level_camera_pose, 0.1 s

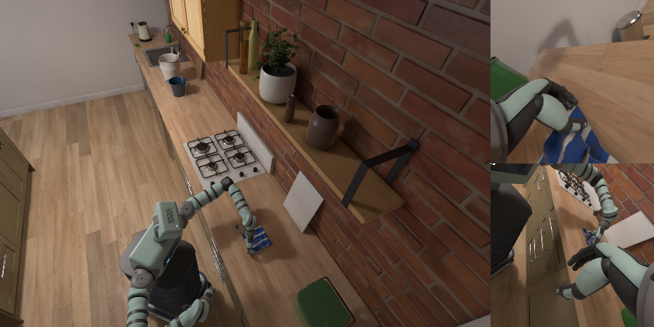R -134 1444 415, -1 100 0, 34 0 94, 40, tips 12 13 104, 18 66 105, 3 66 106. L 75 1572 741, 0 100 -1, -15 1 99, 29, tips 13 -19 105, 18 -59 105, 3 -60 105. Camera 1590, 2 73 68, 100 -3 0
R467861354499600500534500594040t500500500i500500500m500500500 L519893435500600499485501599029t500500500i500500500m500500500

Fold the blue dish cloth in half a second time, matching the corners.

L519894435500600499487501599028t500501500
